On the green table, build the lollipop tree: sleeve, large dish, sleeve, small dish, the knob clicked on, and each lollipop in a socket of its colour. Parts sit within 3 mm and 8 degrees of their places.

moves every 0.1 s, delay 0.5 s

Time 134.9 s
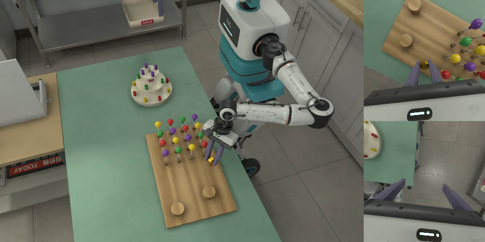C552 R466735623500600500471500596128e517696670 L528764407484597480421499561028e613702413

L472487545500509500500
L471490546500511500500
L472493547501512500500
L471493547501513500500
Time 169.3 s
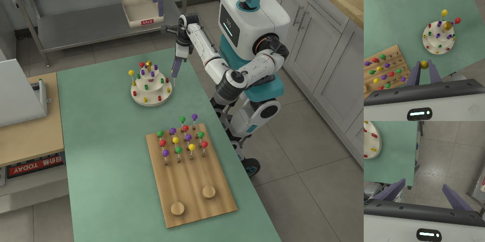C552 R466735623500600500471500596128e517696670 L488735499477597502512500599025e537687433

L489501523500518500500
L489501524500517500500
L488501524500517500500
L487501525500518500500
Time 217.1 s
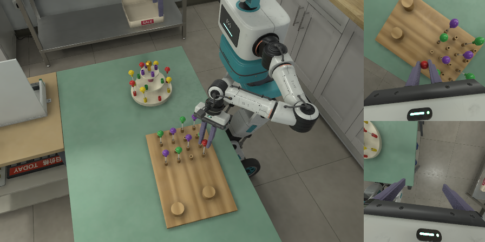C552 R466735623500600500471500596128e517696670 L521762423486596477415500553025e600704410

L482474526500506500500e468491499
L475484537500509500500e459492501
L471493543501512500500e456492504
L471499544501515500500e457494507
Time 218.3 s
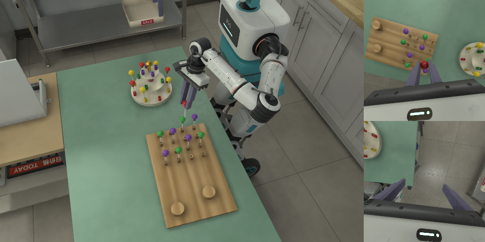C552 R466735623500600500471500596128e517696670 L499740458480597486442500582025e562696415

L472503542501516500500
L472505543501515500500
L473513542501513500500
L476520537501510501500
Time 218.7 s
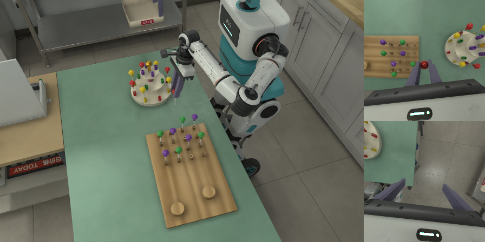C552 R466735623500600500471500596128e517696670 L486741477478597495470499595025e547696423

L483528526501506501500
L491533514
L496530505
L499521501
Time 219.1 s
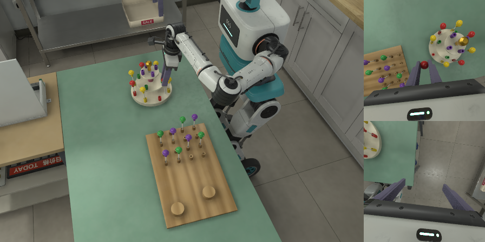C552 R466735623500600500471500596128e517697670 L474745496479598500491498600025e533696435

L500511500
L501503499
hold
hold
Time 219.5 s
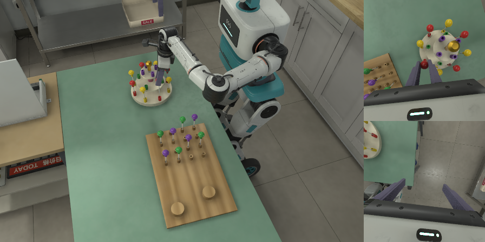C552 R466735623500600500471500596128e517697670 L470756502478598501495497600025e528702440

hold
hold
L500502500
L500504500499500500500
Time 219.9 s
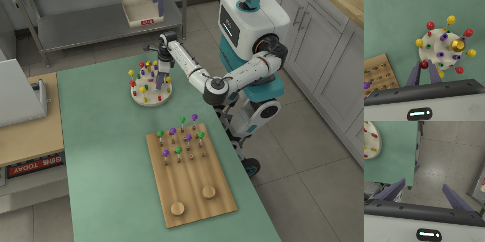C552 R466735623500600500471500596128e517697670 L470759502478598502494497600025e529704440

L500507500e500499500
L500509500
L500510499
L501510499
L501508500
L500506500
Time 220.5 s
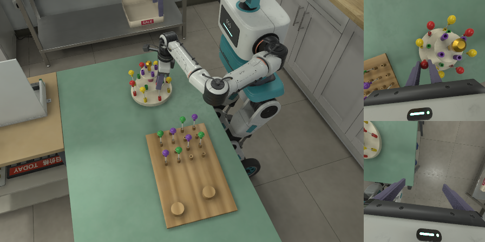C552 R466735623500600500471500596128e517696670 L470760501478598501494498600025e529704440

L500503499
hold
hold
hold
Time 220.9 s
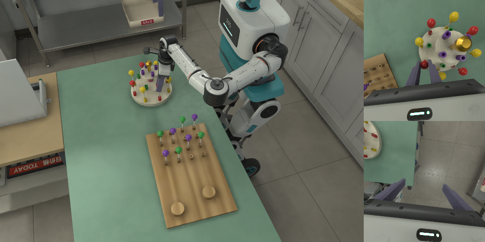C552 R466735623500600500471500596128e517696670 L471764501478598501494498600025e529706440

L500500500500500500515
hold
hold
hold
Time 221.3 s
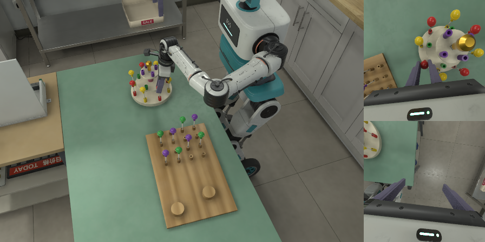C552 R466735623500600500471500596128e517696670 L471766501478597501494498600025e529706440

L500499500
L500493500
L500486500
L500480500
L502477497
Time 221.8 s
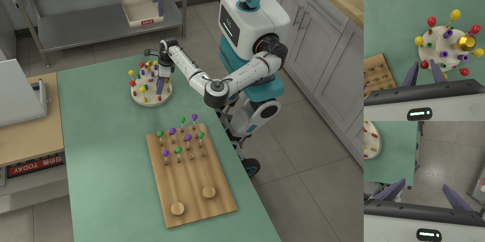C552 R466735623500600500471500596128e517696670 L471766501478597501494497600040e529706440

L508477487499499500500
L515480476499497501500
L522487465500495501500
L526492458500493501500e533497469
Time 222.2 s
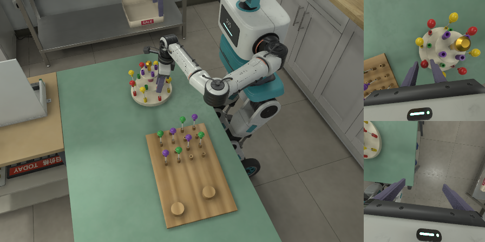C552 R466735623500600500471500596128e517696670 L471759501478597501495498600040e529704440

L527497456499491500500e536498470
L527500456498490500500e537500473
L527502456498491500500e540502475
L527504457499491501500e544501477
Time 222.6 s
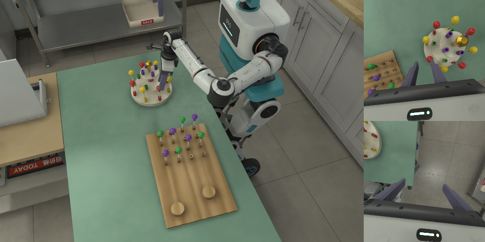C552 R466735623500600500471500596128e517696670 L478751489476597499489498599040e536701432

L525509460499493500500
L521513466499495500500
L514515477
L507515489
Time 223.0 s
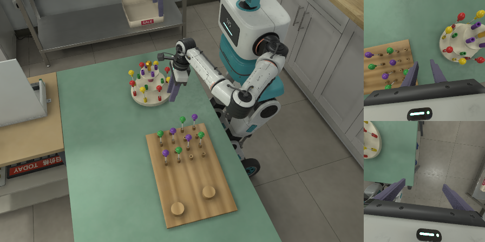C552 R466735623500600500471500596128e517696670 L490751469475597494475499597040e553700419

L502509496
hold
hold
L500500501500499500500
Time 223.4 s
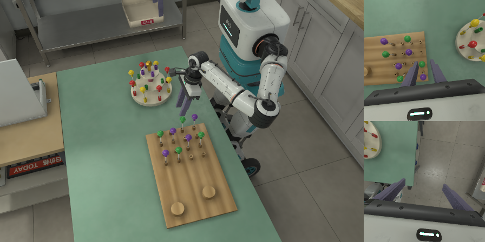C552 R466735623500600500471500596128e517697670 L498756457475596492469500595040e570703413

hold
hold
L500506500
L499512501
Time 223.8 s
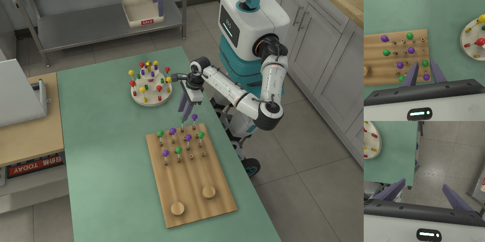C552 R466735623500600500471500596128e516697670 L498759456475596492469500595040e571704412

L499516501500499500500
L500518501
L501517500
L500514500
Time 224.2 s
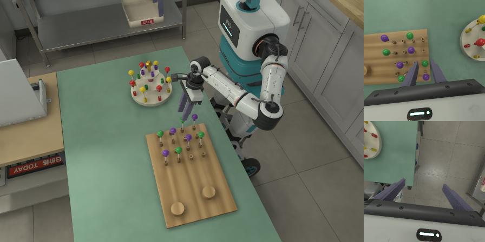C552 R466735623500600500471500596128e516697670 L498760456475596492468500595040e571704412

L500508500
hold
hold
L500500500500500500479
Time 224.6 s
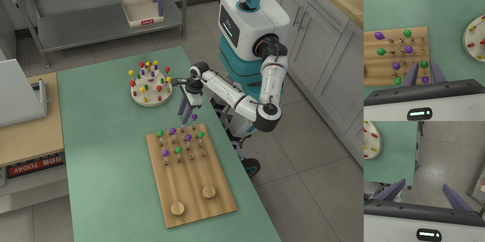C552 R466735623500600500471500596128e516697670 L498767457475596491467500595040e571707412

hold
hold
hold
hold
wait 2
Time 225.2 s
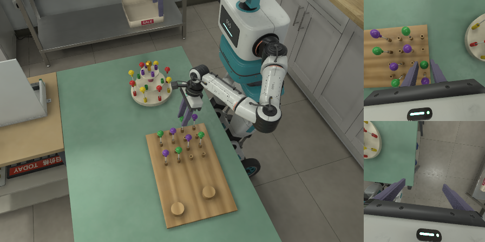C552 R466735623500600500471500596128e516697670 L498769457475596491467500595040e571708412

hold
L500492500
L500485500
L500480500
L500476500
L499468501
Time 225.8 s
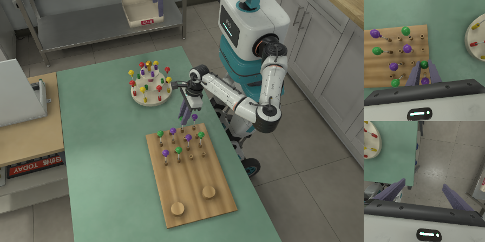C552 R466735623500600500471500596128e516697670 L498769457475596491467500595025e571708412

L497461504500501499500e490483503
L490460513500503499500
L481463523500505500500
L475470532500508499500
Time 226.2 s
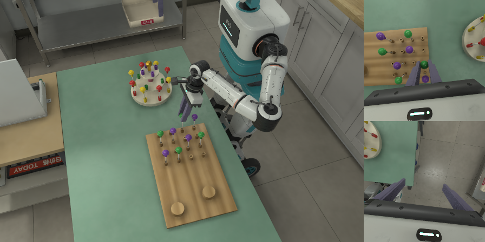C552 R466735623500600500471500596128e516697670 L498761457475596491467500595025e570705412

L471476537500510499500
L470482539500512500500
L469485540500514500500e463488527
L469485541500515500500e466487529
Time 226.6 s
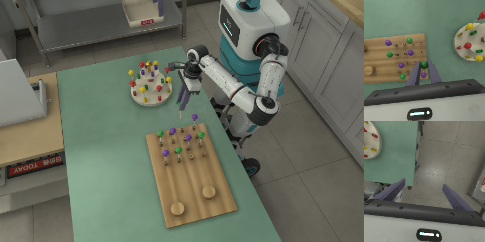C552 R466735623500600500471500596128e517696670 L492742464475597493473500596025e561698416

L469485541500515500500
L469486540499516500500
L469485540499516500500
L469485540500516500500
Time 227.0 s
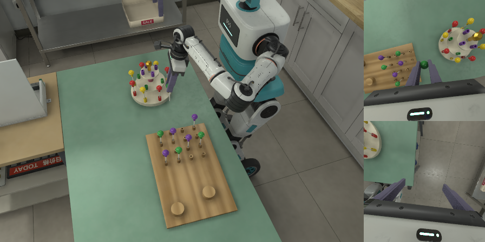C552 R466735623500600500471500596128e517696670 L479734481477597497492501600025e543692427

L469486540500515501500
L468486540500513501500
L468488540500512501500e483486549
L469494539500509501500
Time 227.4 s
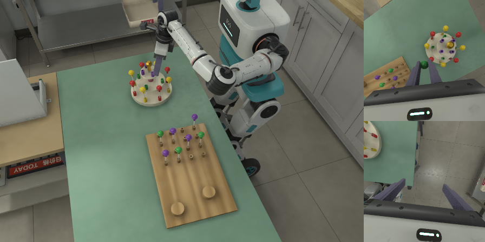C552 R466735623500600500471500596128e517696670 L466727500478598502517502599025e528687443

L472503535500506501500
L479517525500504501500
L487531513
L494540505500501501500
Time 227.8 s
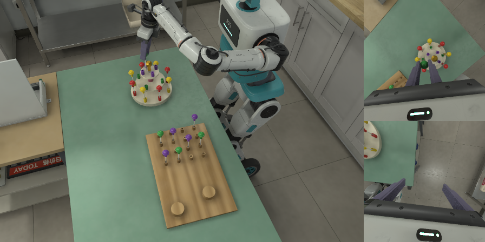C552 R466735623500600500471500596128e517696670 L454722515480598506534501594025e519682464

L498542500
L500534499
L501522500
L500510500
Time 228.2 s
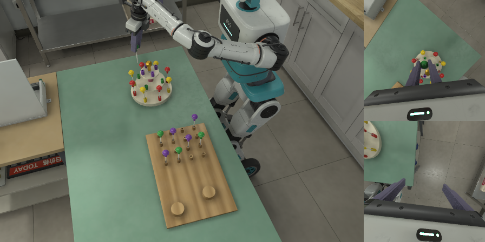C552 R466735623500600500471500596128e517696670 L444731527480598506541502591025e515685479

L500503500
hold
hold
L500503500501500501500
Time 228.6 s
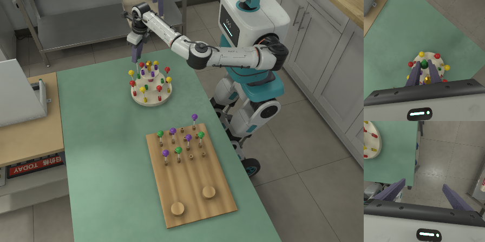C552 R466735623500600500471500596128e517696670 L444744527480598507541502591025e514693475

L501505500e502501492
L500508499501500500500e501501495
L500509499
L500510499
L500509499
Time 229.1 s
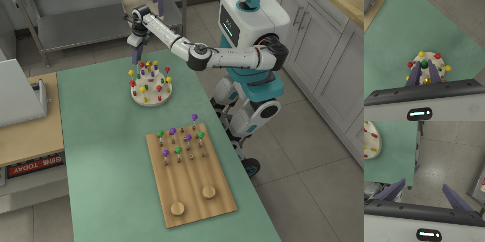C552 R466735623500600500471500596128e517696670 L444745527479598507541502591025e514694474

L500508499
L500506499
L500503500
hold
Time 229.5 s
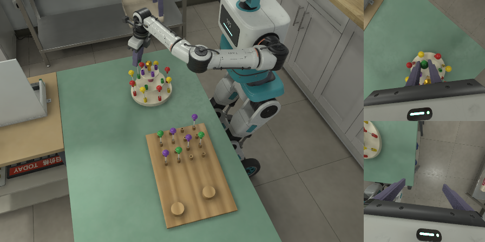C552 R466735623500600500471500596128e517696670 L444748527479597508541501591025e514696473

hold
L500500500500500500515
hold
hold
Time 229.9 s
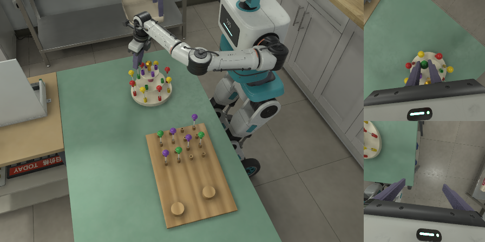C552 R466735623500600500471500596128e517696670 L444751527479597508541501591025e514697472

hold
hold
hold
L500496500
L500490500
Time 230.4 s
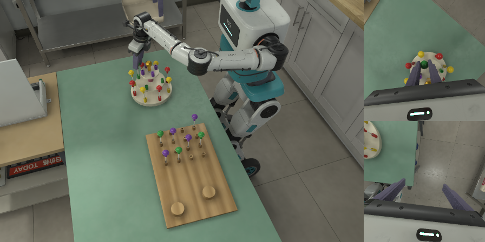C552 R466735623500600500471500596128e517696670 L444752527479597508541501591037e514697472

L500483501
L500477500
L501474495
L504472486500499500500
L509477474500496500500
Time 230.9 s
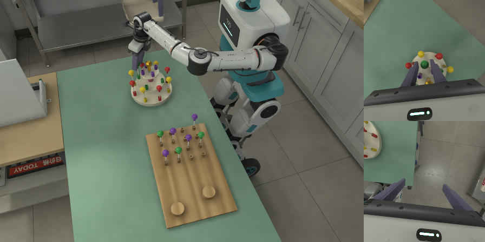C552 R466735623500600500471500596128e517696670 L444750527479597508541501591040e514696472

L514488462501493500500e512495462
L516499453501491500500e516501454
L516506451500488500500e518505456
L516509452500486500500e519507460
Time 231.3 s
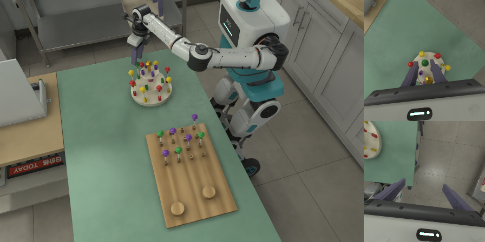C552 R466735623500600500471500596128e517696670 L445740525479597508541501591040e515691472

L517511451500485500500e521508462
L517511451500484500500e522509465
L516511452500483500500e524507468
L516511452500482500500e526506470
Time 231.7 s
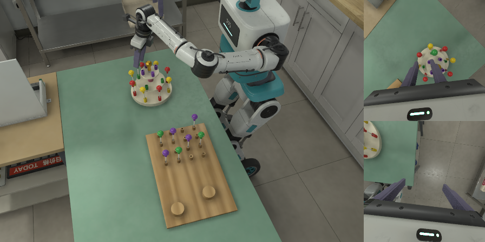C552 R466735622500600500471500596128e517696670 L452736505477597506527501596040e522691453

L516510452500482500500e526505473
L517510451500483500500
L517511451500485500500
L517512451500486500500
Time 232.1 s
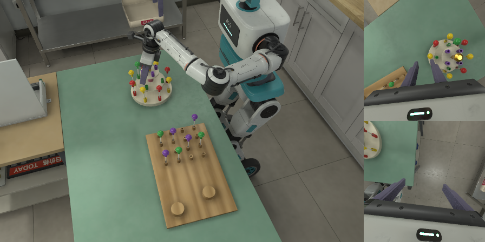C552 R466735623500600500471500596128e517696670 L458740486475597501506501600040e532694437

L516512452500487500500
L516516455500490500500
L514520460499493500500
L510521470499496500500
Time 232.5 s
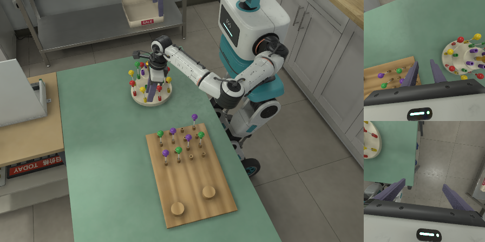C552 R466735623500600500471500596128e517696670 L465745464475597495480500598040e544698425

L506519483e512504495
L503513494
L501505499
L500501500
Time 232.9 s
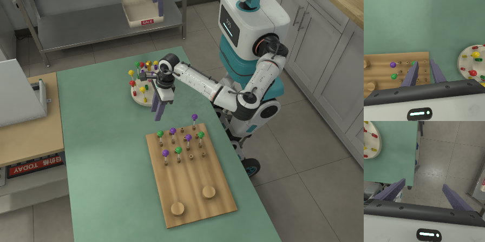C552 R466735623500600500471500596128e517696670 L473753442476597490462500593040e556702418

hold
hold
L499506500500499500500
L500512500
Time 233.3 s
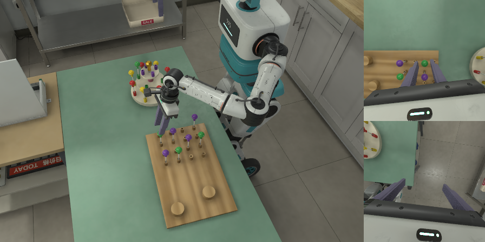C552 R466735623500600500471500596128e517696670 L475759437476597490461500592040e560703416

L500516500
L500517500
L500517500
L500514500
L500508500
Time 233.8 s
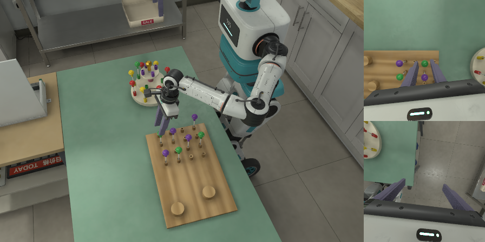C552 R466735623500600500471500596128e517696670 L475761437476597489460500592040e560704416

hold
hold
L500500500501500500479
hold
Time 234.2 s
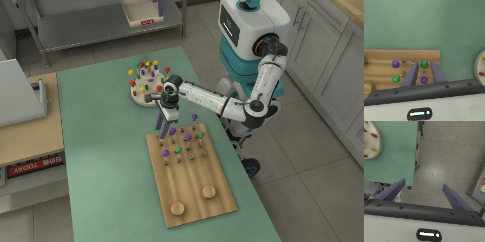C552 R466735623500600500471500596128e517696670 L474768437476597489460500592040e560707416

hold
hold
hold
hold
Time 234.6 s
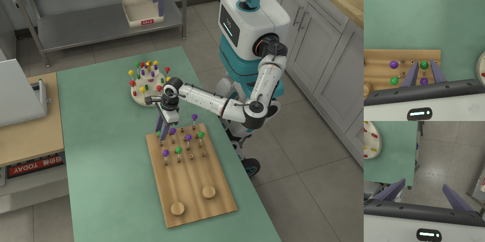C552 R466735623500600500471500596128e517696670 L475769437476597489460500592040e560707416

hold
hold
L500492500
L500485500
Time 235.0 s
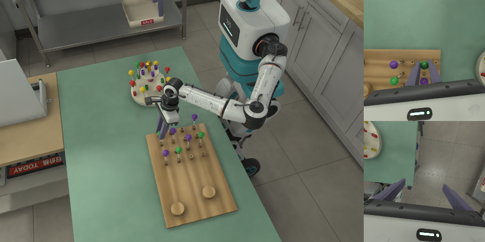C552 R466735623500600500471500596128e517696670 L475769437476597490460500592025e560707416

L500480500
L500477502
L499471511
Re500500500 L497468522500502500500e488485506
L495469533499505500500e482484509
L495473542500507500500e478487512
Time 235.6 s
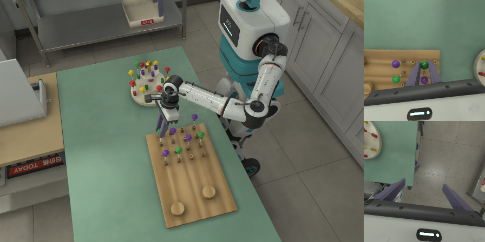C552 R466735623500600500471500596128e517696670 L475762437476597490460499592025e560706416

L495477547500509500500e478489513
L494479548500511501500e477489515
L494479548501512501500
L494480548501513501500
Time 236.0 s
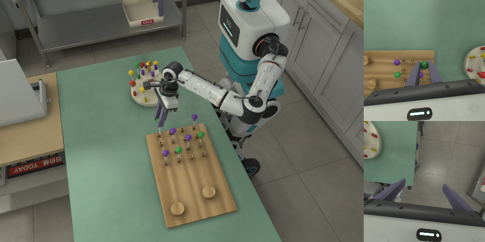C552 R466735623500600500471500596128e517696670 L473749449475596491465500594025e555700418

L494480549501514501500
L494480549501515501500
L494480549501516501500
L494480549501515501500e480487524
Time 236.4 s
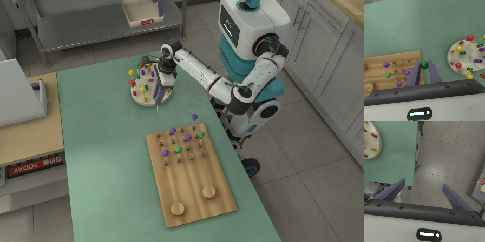C552 R466735623500600500471500596128e517696670 L471740467473596494479500598025e545695425

L495480549501514501500e481486526
L495480549501514501500e481486529
L495480549501513501500
L494480548501512501500
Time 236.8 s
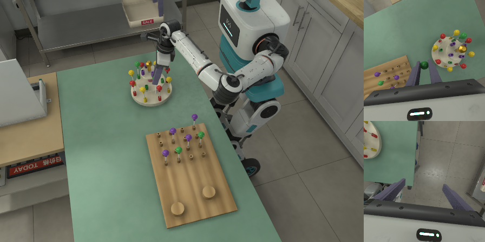C552 R466735623500600500471500596128e517696670 L469731489472596502501499600025e535691435

L494484549501510500500
L494488549501508501500
L495499542501506501500
L496512532
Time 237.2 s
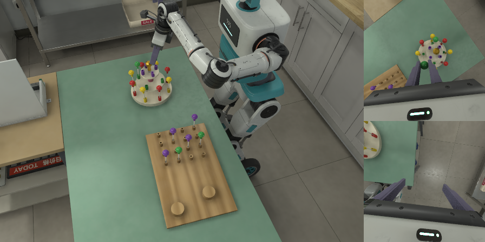C552 R466735623500600500471500596128e517696670 L466721513472596509525498597025e526684448

L498529518500501501500e495512506
L499541507500501501500e497518495
L500545501e498523490
L501543500e498522492
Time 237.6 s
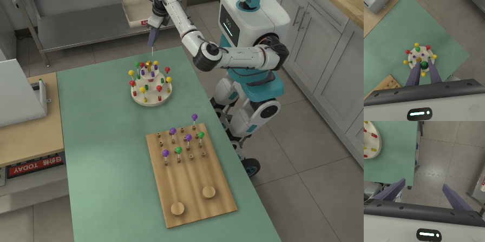C552 R466735623500600500471500596128e517696670 L464718531473596513535497594025e520681464

L500533500
L500521500
L500510499
L500503499
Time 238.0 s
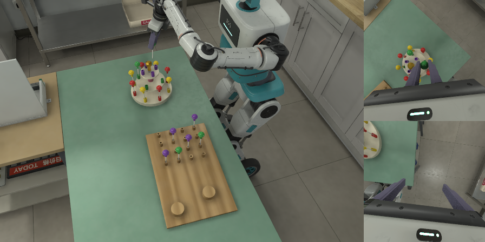C552 R466735623500600500471500596128e517696670 L464734536473595513536497593025e518688464

hold
hold
L500503501501500499500
L500506501501501498500
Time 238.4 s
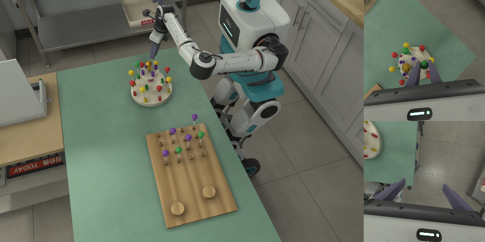C552 R466735623500600500471500596128e517696670 L464744536473595513536497593025e517694463

L499508501
L499509501
L500509500
L500509500
L500508500
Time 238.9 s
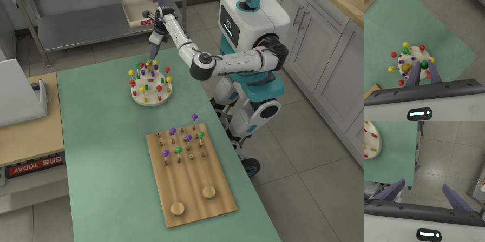C552 R466735623500600500471500596128e517696670 L464746537475596514537496593025e517695462

L500506500
L500503500
L500501500
hold
